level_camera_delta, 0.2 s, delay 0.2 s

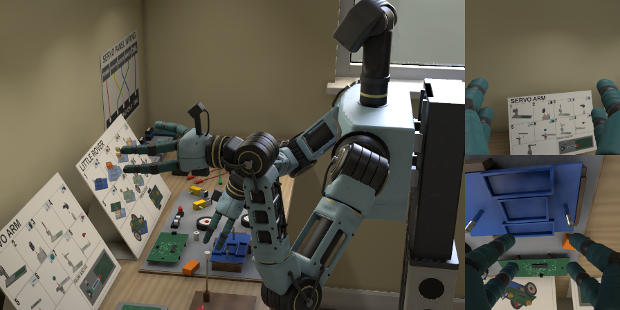R -37 893 1671, -36 93 10, -23 1 -97, 57, tips 19 -37 131, 19 36 131, -19 36 131, -19 -36 131. L -160 495 1276, -93 7 37, 37 -3 93, 112, tips 19 66 131, 19 -66 131, -19 -66 131, -19 66 131. Base. Camera 980, 0 37 93, 100 0 0

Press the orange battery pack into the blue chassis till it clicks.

R430517458507525518503t500499500i500502500m500502500r500498500 L499501499500500500500
